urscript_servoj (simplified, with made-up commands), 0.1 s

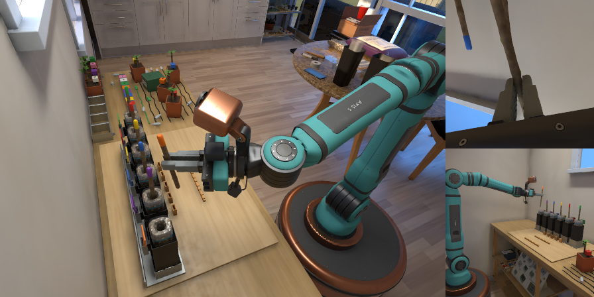R joints -31 -4 108 -99 36 95, 757 259 1119, 99 -9 -11, 7 98 -18, 10. Camera 696 626 1490, -9 -74 -67, -100 5 8
servoj([-0.5331, -0.0642, 1.8818, -1.7258, 0.6329, 1.6650])
rq_move(232)

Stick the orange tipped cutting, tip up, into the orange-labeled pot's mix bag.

servoj([-0.5021, -0.0503, 1.8945, -2.1387, 0.4417, 2.1030])
rq_move(235)
